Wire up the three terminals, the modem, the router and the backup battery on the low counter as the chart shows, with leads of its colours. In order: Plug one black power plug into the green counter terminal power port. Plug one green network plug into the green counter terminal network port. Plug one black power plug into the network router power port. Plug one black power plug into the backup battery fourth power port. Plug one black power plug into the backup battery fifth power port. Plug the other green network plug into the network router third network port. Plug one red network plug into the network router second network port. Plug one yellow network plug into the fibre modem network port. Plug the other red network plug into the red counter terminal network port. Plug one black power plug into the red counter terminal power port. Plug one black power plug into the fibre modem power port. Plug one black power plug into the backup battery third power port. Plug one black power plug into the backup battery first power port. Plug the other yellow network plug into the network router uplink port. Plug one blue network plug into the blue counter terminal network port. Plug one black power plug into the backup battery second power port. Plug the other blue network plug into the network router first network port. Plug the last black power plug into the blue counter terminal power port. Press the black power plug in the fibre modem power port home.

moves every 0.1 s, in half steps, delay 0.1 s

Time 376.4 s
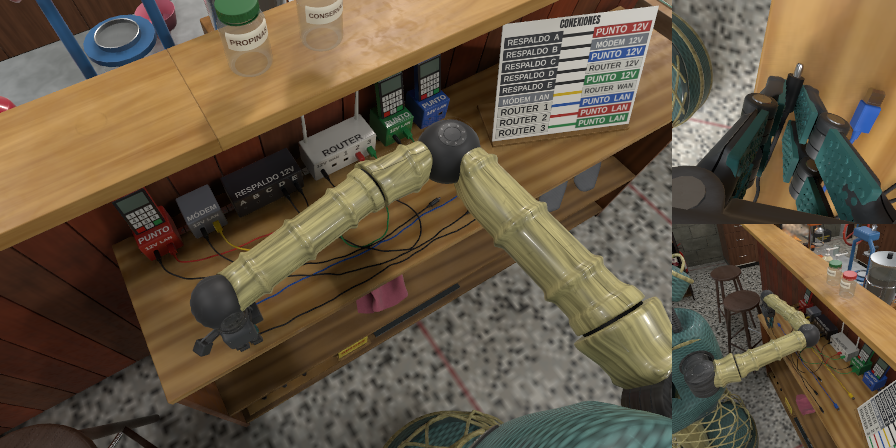C561 R447727310500600500456500590011e547662377

R529446600500558500500e569472535
R533458608500562500500e572476533
R534472612501566498500e572484531
R533490610501568498500e564490525
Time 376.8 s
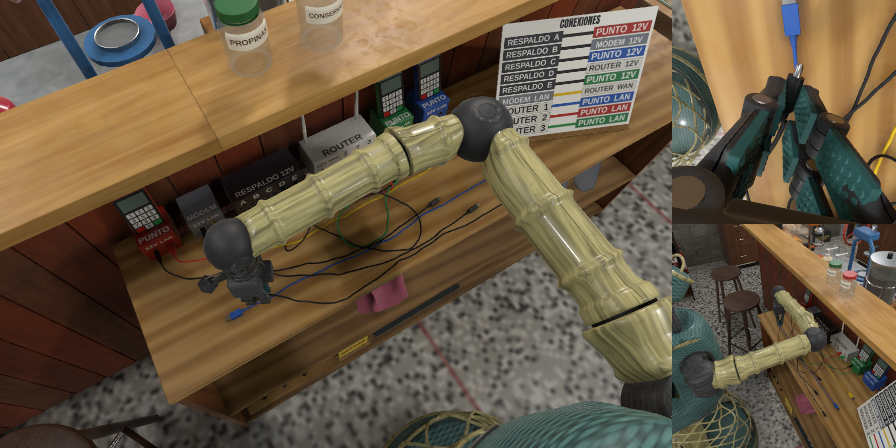C561 R453716331499600500497500600011e562656384

R532504603501568498500e558494521
R529514594500566500500e553504519
R523520586502566501500e541510516
R518528580502566499500e532514511
